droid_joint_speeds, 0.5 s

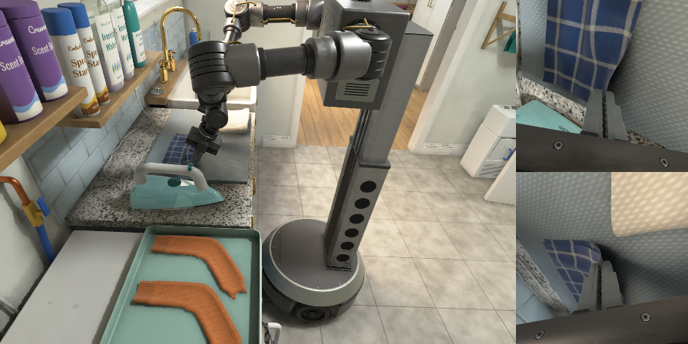R joints 89 8 -124 96 -42 -28 80, 561 -37 55, 42 19 -89, -90 -1 -43, 2. L joints 89 21 -124 105 -54 -34 -97, 549 184 55, 42 3 -91, -91 -5 -42, 2. Torso joints 850. Base. Camera 300 1041 681, 2 -80 -61, -100 -6 5

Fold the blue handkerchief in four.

[-0.05, 0.00, -0.02, 0.06, 0.00, -0.12, 0.03, 0.99, -0.05, 0.00, -0.02, 0.05, 0.01, -0.10, 0.04, 1.00, 0.000, 0.000, 0.000, 0.000]
